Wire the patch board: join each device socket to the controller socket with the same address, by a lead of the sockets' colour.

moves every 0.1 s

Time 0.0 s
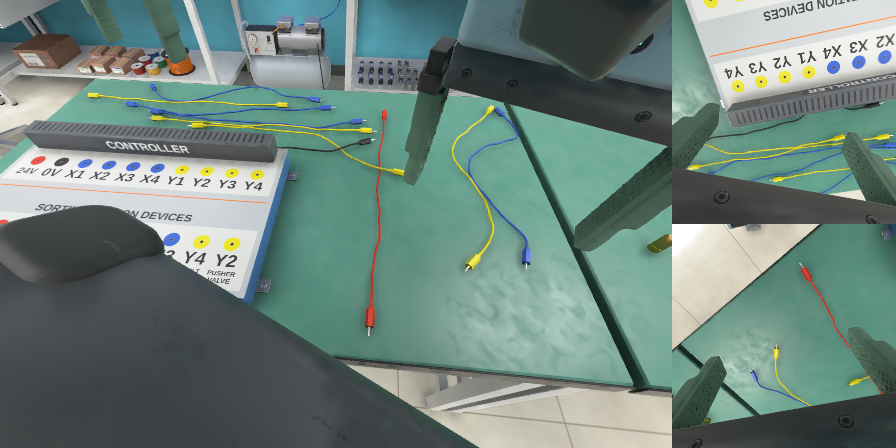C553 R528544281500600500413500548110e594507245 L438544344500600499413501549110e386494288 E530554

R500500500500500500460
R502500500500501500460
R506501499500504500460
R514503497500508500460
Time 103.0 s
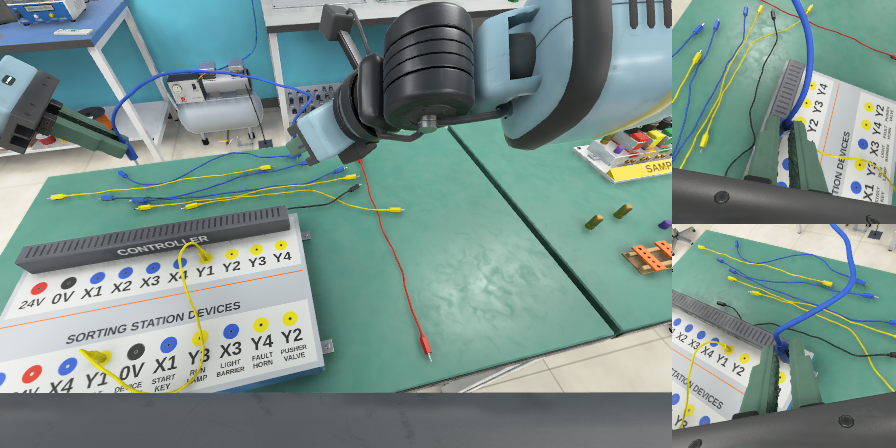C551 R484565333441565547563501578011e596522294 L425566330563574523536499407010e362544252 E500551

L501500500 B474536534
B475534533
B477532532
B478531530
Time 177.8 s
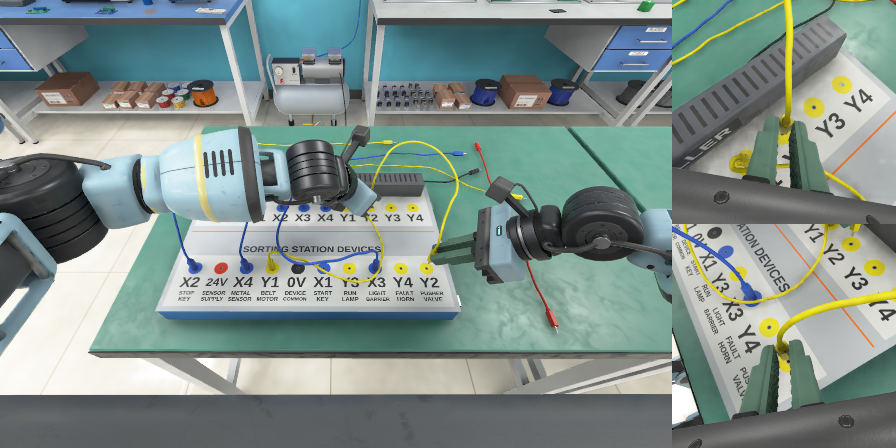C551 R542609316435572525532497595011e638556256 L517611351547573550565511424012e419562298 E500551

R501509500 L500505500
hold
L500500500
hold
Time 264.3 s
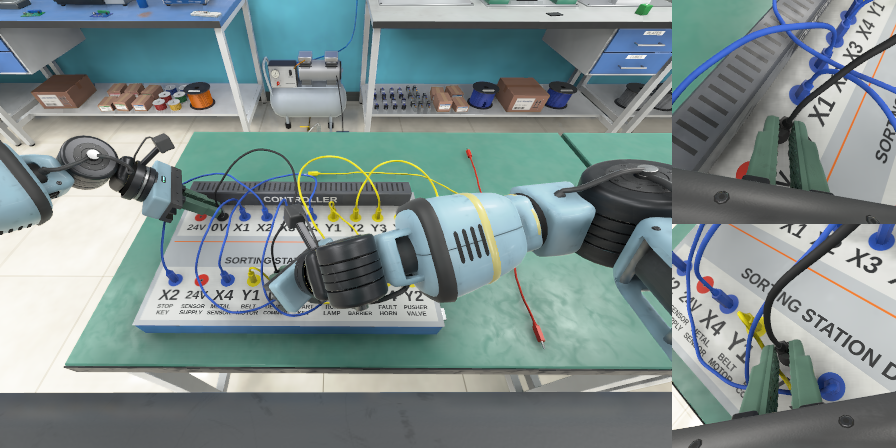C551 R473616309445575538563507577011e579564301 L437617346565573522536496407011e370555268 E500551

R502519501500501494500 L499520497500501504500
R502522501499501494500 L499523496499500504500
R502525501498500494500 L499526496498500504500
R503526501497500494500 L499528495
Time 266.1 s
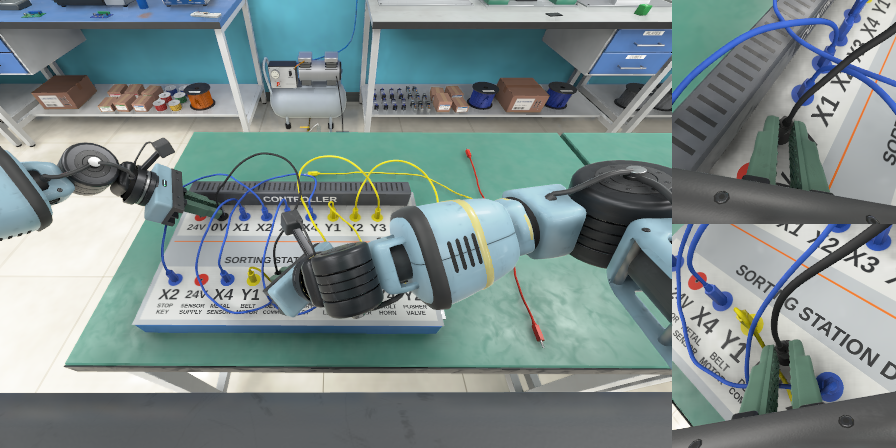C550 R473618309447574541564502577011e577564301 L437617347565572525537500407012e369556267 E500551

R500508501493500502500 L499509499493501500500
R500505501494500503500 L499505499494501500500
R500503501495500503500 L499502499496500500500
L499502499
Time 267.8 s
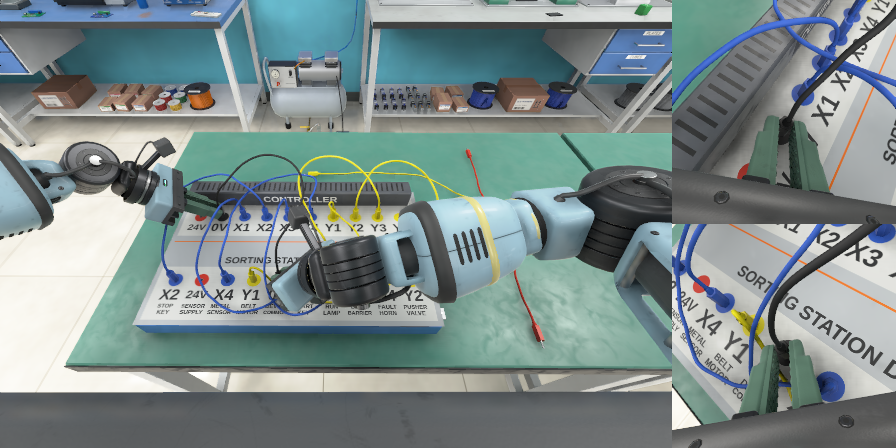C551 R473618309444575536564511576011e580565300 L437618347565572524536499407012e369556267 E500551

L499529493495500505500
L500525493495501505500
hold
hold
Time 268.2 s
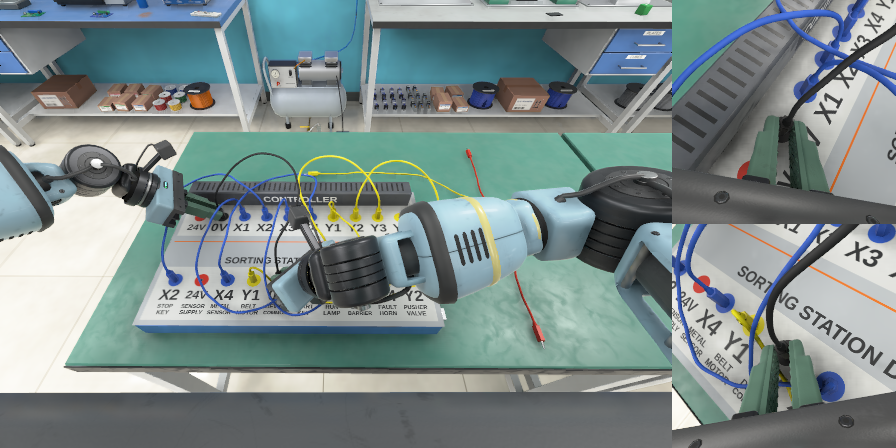C551 R473618309444574536564511576011e580565300 L437619347564573525537499407011e369556267 E500551

hold
L500521494495502503500
L500516495494502502500
L500511497494501501500
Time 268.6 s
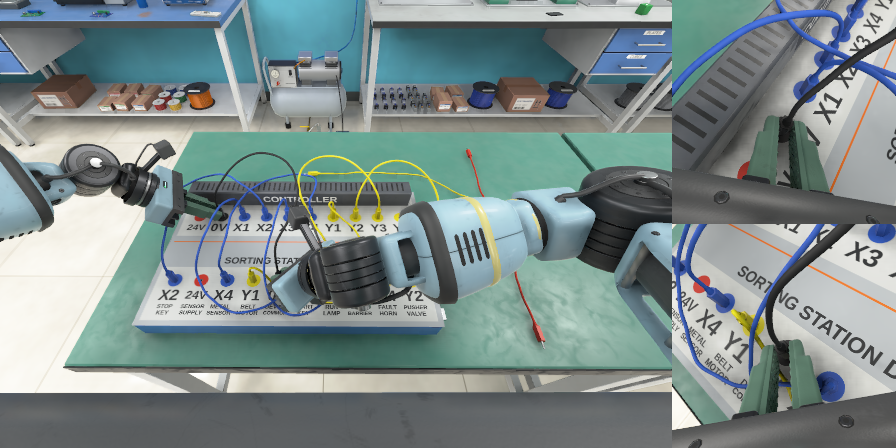C551 R473618309444574536564511576011e580565300 L437619346565573523536498407011e370556267 E500551

L500505498494501500500
L500501499495501500500
L500499500496501499500
L500498500
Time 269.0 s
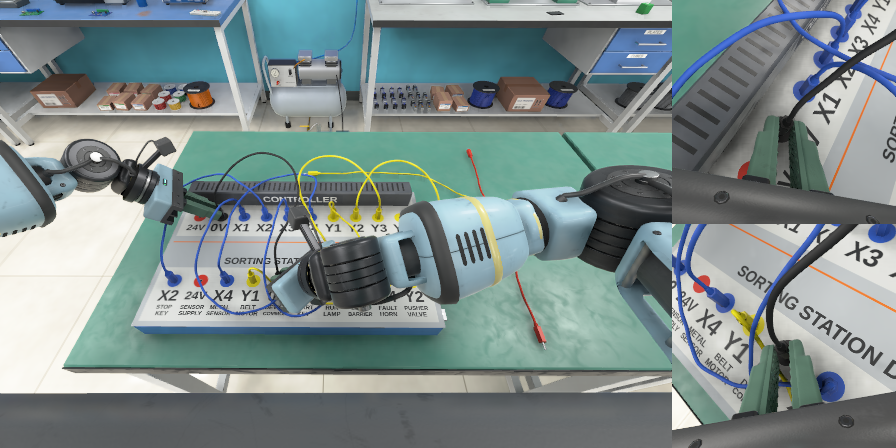C551 R474617308444575536563511577011e580565299 L437619346566573519535493407011e371556268 E500551

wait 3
R499501500
R499500500
hold
hold
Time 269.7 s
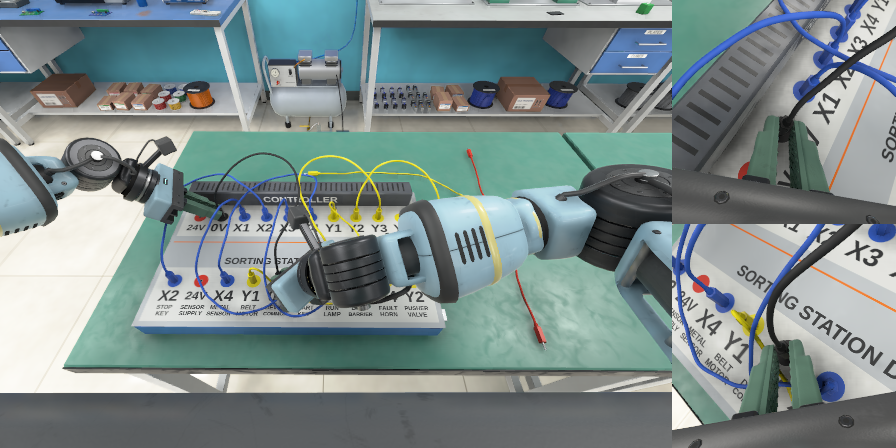C551 R474618308445575536564511576011e580565299 L437619346566573519535492407011e371556268 E500551

L500500500500500500500
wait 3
R500500500500499501510 L500500500500500500510
hold
hold
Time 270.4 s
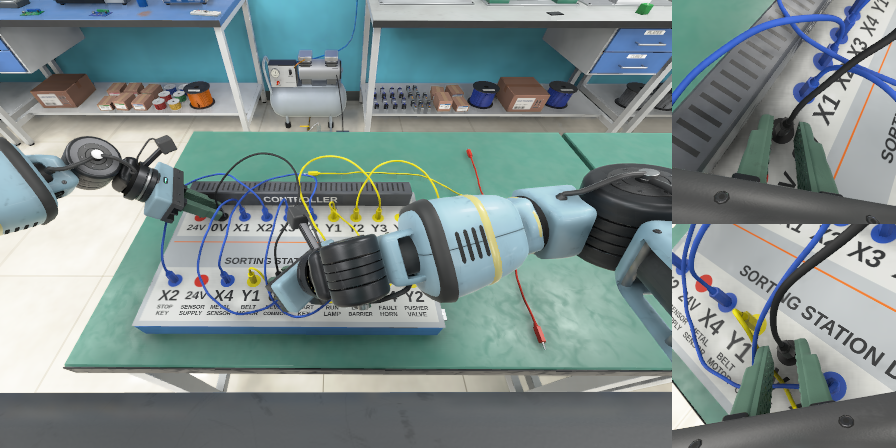C551 R473617308444575535563511577021e580565300 L437618346565573519535493407021e371556268 E500551

hold
R501500501 L499500499
R503494500 L497494498499500499500
R506486497 L493485497
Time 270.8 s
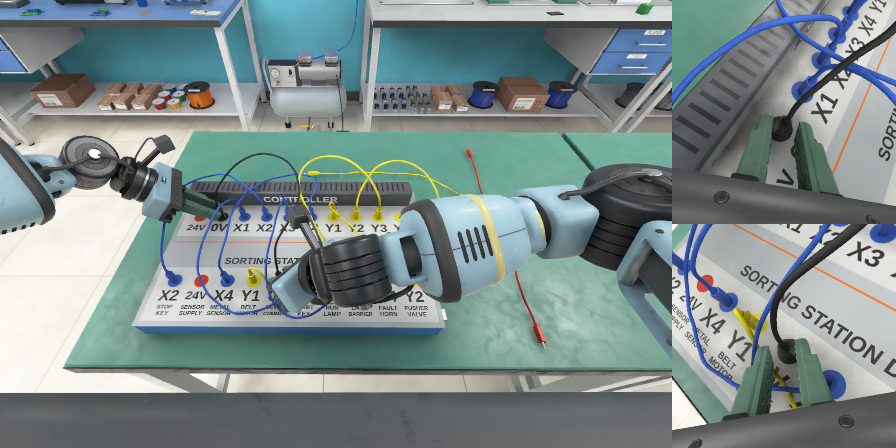C551 R474616308444575535563511577021e581564299 L437617346566573519535492407021e370555267 E500551

R509475493 L489475496
R514467492499500499500e512475501 L488467495500500501500
R518465493498499497500e514467500 L490465496499501504500
R523466497497498493500 L496466498499502507500
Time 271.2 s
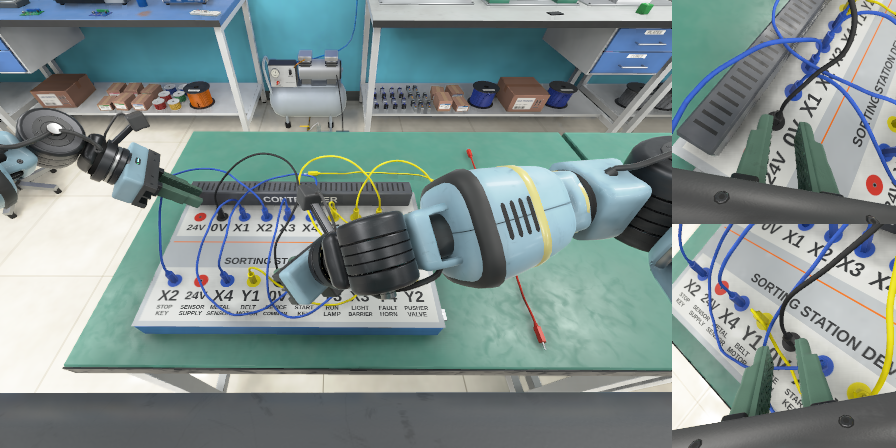C551 R480603305445576534563511577021e586554300 L432604344564575518535492407021e367550264 E500551

R529467502496497489500 L502468501499503511500
R533468506494496487500 L507470502498504515503
R536468508493495485500 L510469503498504517500
R537470508493495484500 L511471504498504517500
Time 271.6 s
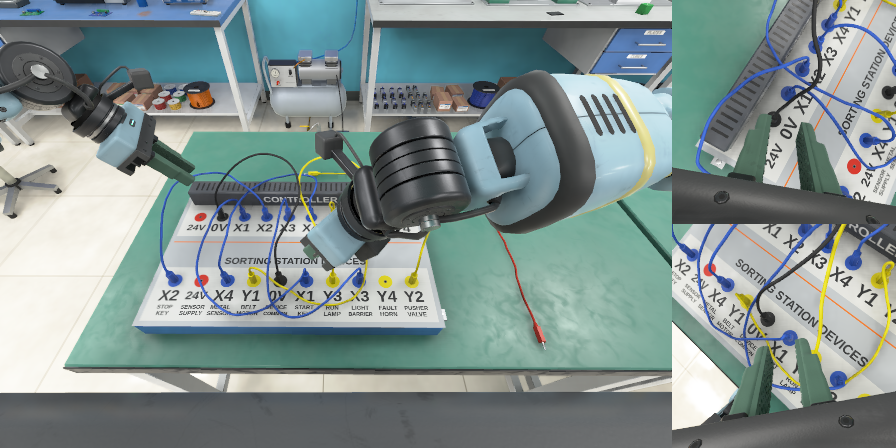C551 R494589307459588525560505580021e594538297 L434590345549586513531497405024e371540269 E500551

R536470509493495484500 L512472504498505517500e523471521
R535472510493495485500 L512474504499505517500
R536472510493495485500 L512473505499504517500
R536472510493495484500e502478493 L512473505498504517500
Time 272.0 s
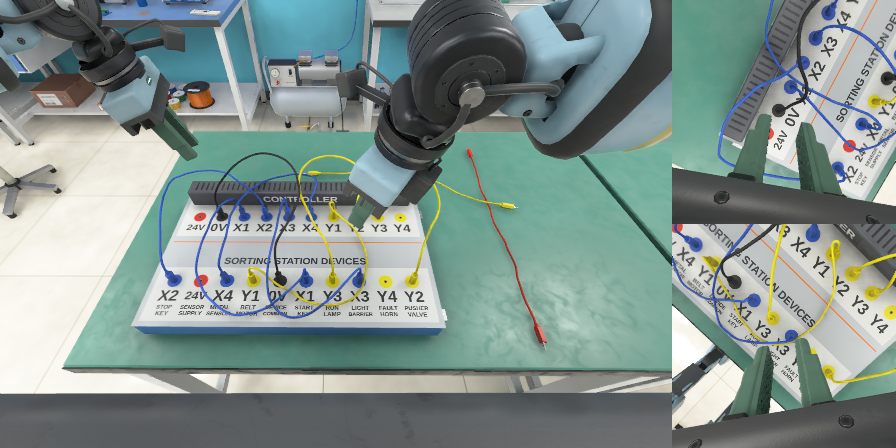C551 R509576311479597513554500584021e598527293 L439578346526596509524502403024e382528277 E500551

R533474509493495485500e499479494 L511475504498504516500
R528478508494496487500 L509478504499503514500
R519485505497497491500 L507484503499502509500
R511492503498498495500 L504493501499502505500
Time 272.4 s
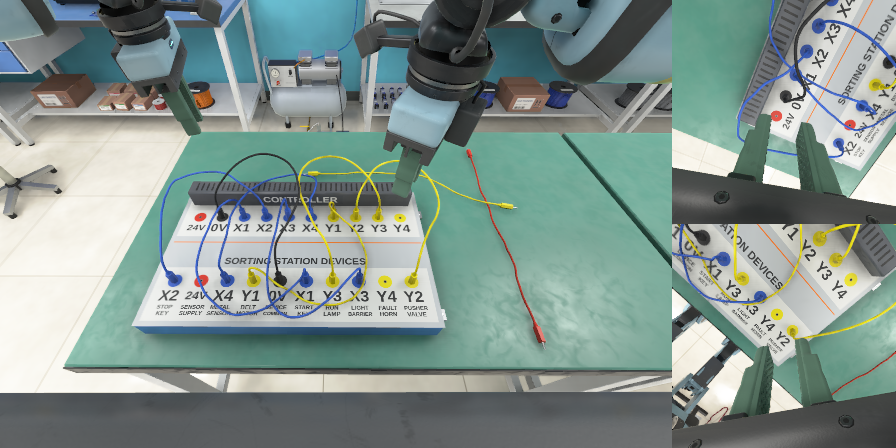C551 R521566314496600505548498587021e597521291 L443568348506600505519504402024e393520284 E500551

L501497501500501502500
R501499501500500499500
R500501500
hold
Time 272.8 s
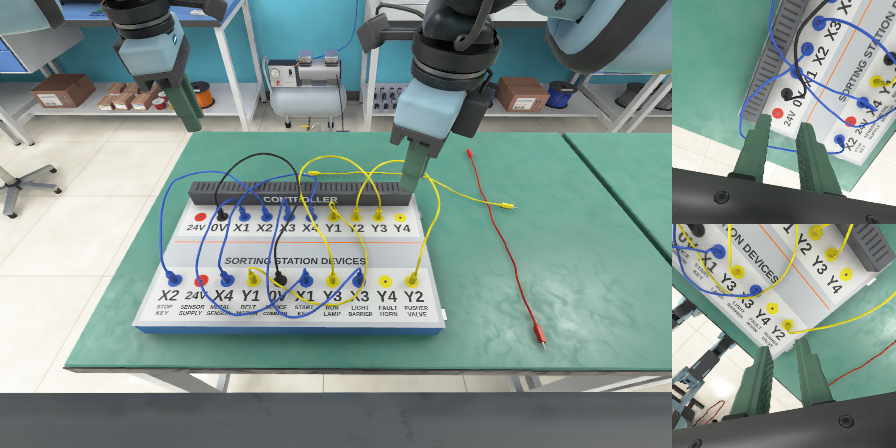C551 R523565315498600504548498588021e597520291 L444568348504600505518504402024e395519284 E500551

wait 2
L500501499
R500501501
L500501500
hold
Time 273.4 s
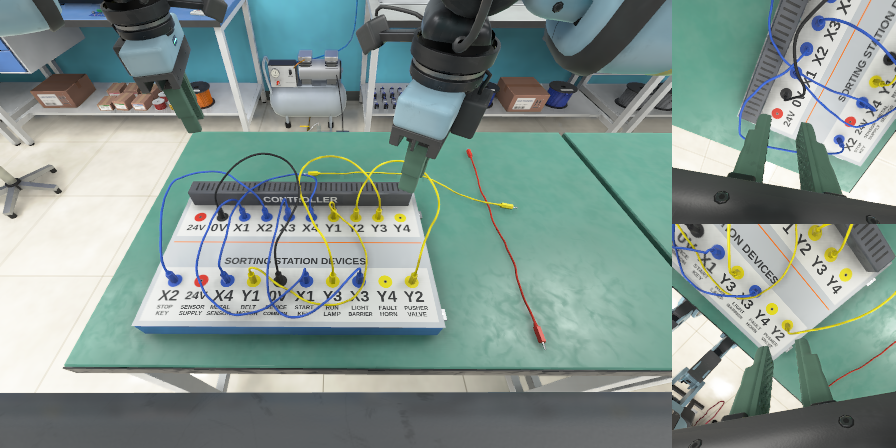C551 R523566315498600504548498588021e597520291 L444568348504600505518504402024e394519284 E500551

hold
hold
B505497500
B515490500
B528482499
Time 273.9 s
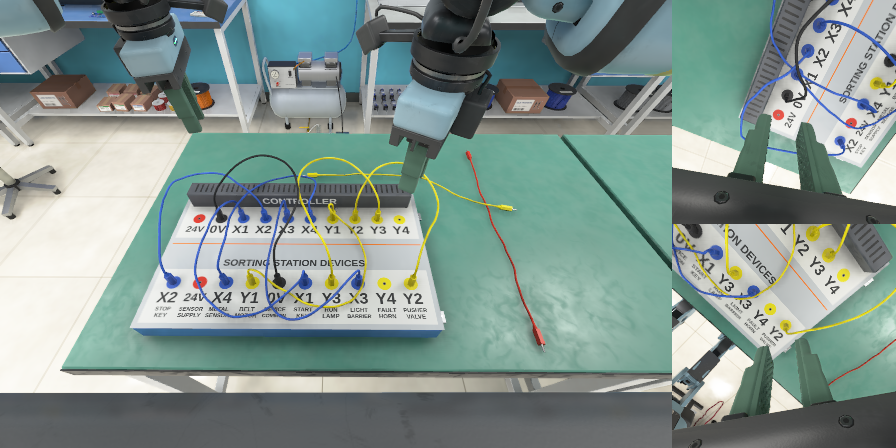C550 R523565315499600504548497588021e598520292 L444568349505600506518505402024e395520286 E500551

B538475498
B545471498
B547469499
B546470499
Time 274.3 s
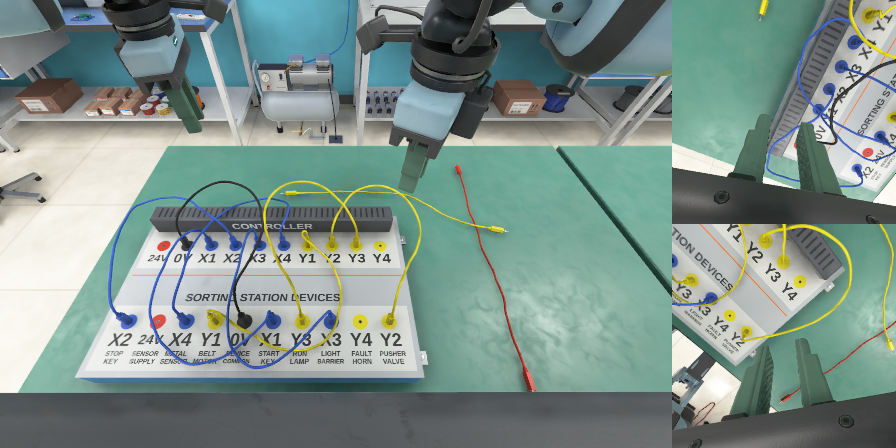C551 R523566315498600504548498588021e597520291 L444568348504600505518504402024e394519284 E500551

B541474499
B532480499
B520487499
hold
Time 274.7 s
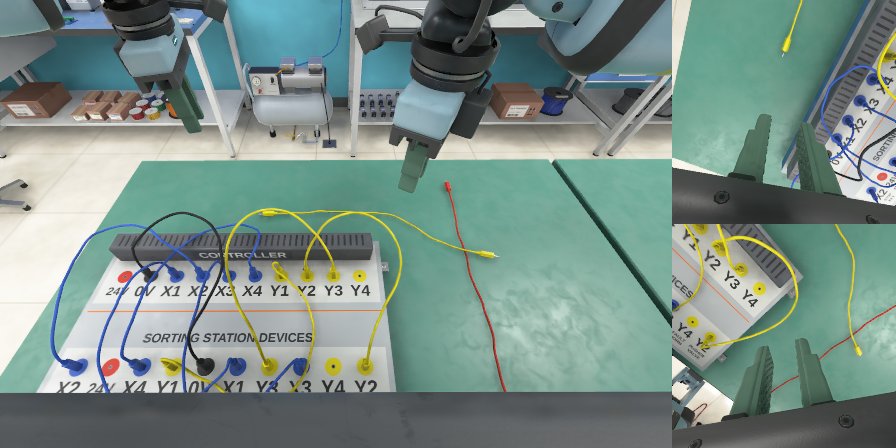C551 R522566315498600503548498588021e597520290 L444568348504600505518504402024e394519283 E500551

hold
hold
hold
hold
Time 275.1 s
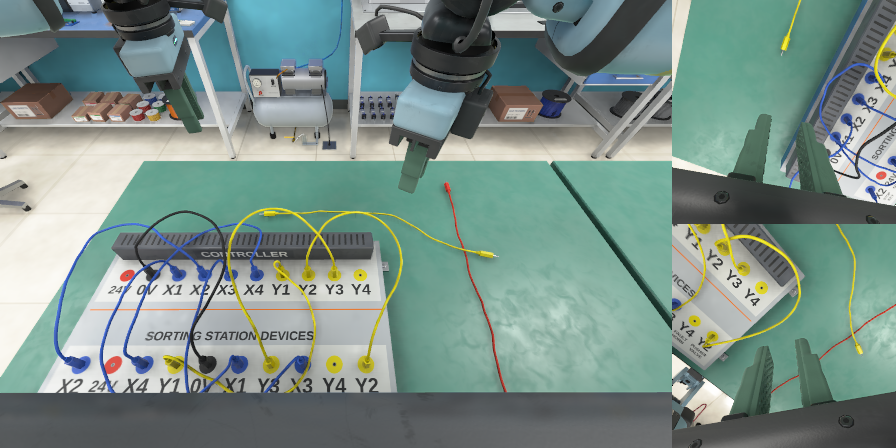C551 R523565315498600504548497588021e598520292 L444568348505600505518504402024e395520285 E500551

hold
hold
hold
hold
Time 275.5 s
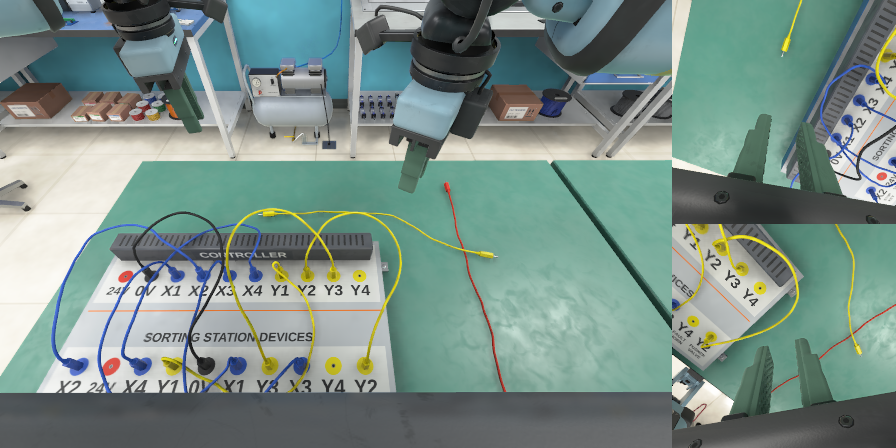C551 R523566315498600504548498588021e597520291 L444568348504600505518504402024e394519284 E500551

hold
R506503502499499498500 L502503501500501502500
R513506504498499496500 L505506502500502505500
R525512507496498492500 L510511504499503509500
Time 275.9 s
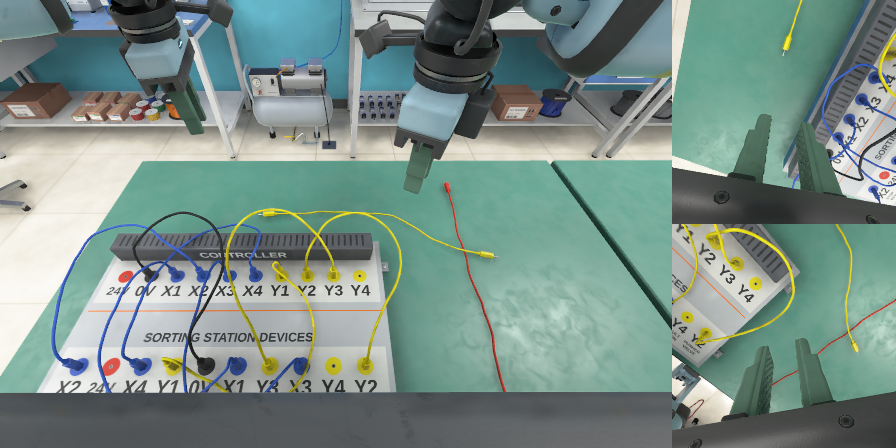C551 R525567316501600502547497588021e598521291 L445569349501600505517505402024e396519285 E500551

R535517510495497488500 L515515505499504513500
R542520513494496486500 L517519506499504516500
R545522514494495485500e505502498 L518521507499505517500
R546522514493495485500e503493496 L518521507499505517500
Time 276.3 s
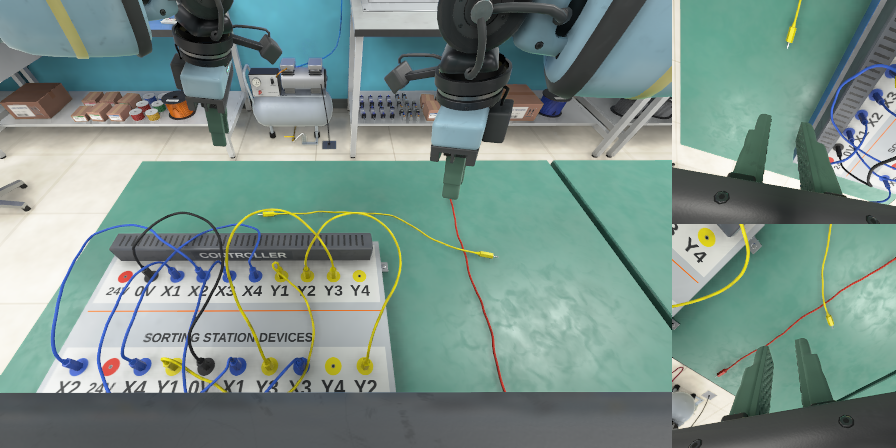C551 R542575321521598494541496591021e600524290 L451577351479598504509506401024e410520292 E500551

R546521514493495484500e499490497 L518520507499505518500
R544524513494496484500e495491500 L517523507499505518500
R541527513494496484500e492495503 L517525507499506517500
R536530512494496485500 L515530506499506516500
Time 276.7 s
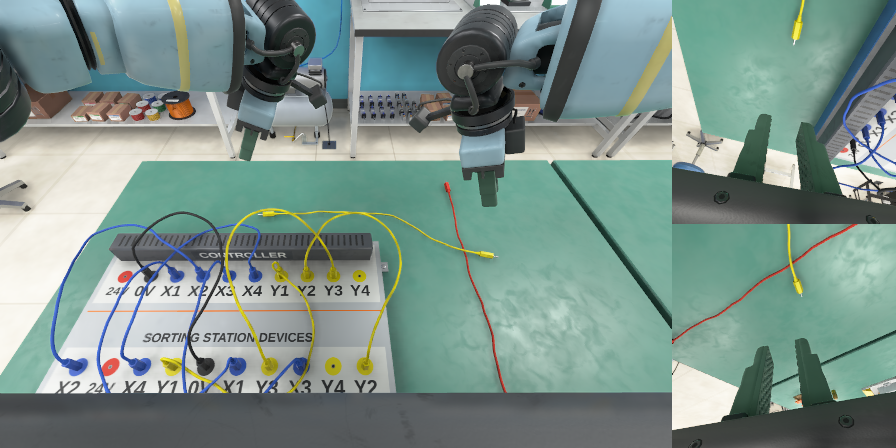C551 R561586327544589487534497594021e599520290 L459587354455589504499505400024e430524298 E500551

R530532510494496487500 L512532505500505515500
R522536507495496488500 L509535504500504513500
R515539505496496489500 L507539503499504512500
R507541502497497491500 L504541502499503510500
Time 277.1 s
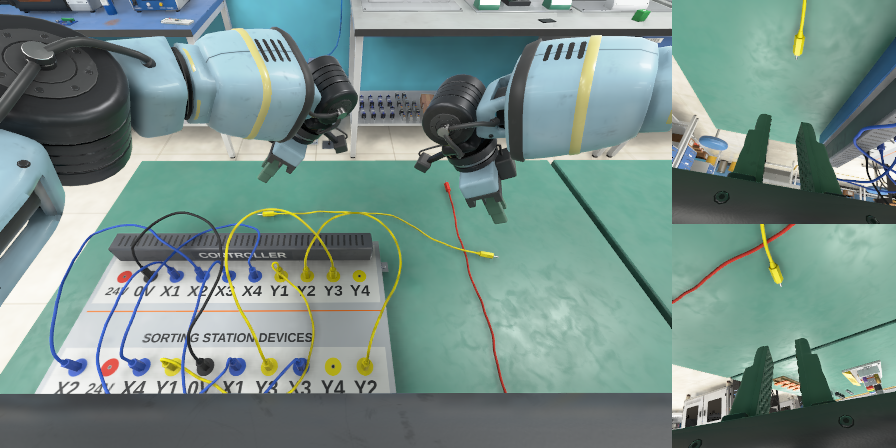C551 R572601331560578483528498596021e594528295 L463602356438578507492502400024e445536300 E500551

R502542501497498493500 L501542501500503508500
R500540500497498493500 L500540500500503507500
R499537500498498494500 L500537500500502507500
R499528500499498496500 L501528500500501505500
